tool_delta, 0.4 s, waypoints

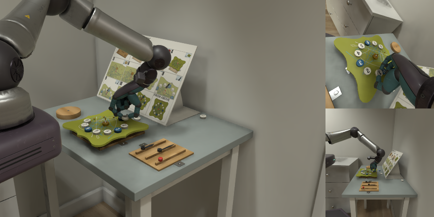R -116 457 1057, 3 100 -1, -97 3 25, 9, tips 17 30 107, 18 62 108, 6 45 63, -10 43 56, -22 42 51. Base. Camera 507, 1 37 93, 100 -2 0

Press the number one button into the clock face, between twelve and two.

R500501516504501502491t503514492i502486493m500499501r500500500l501499500 B500500500
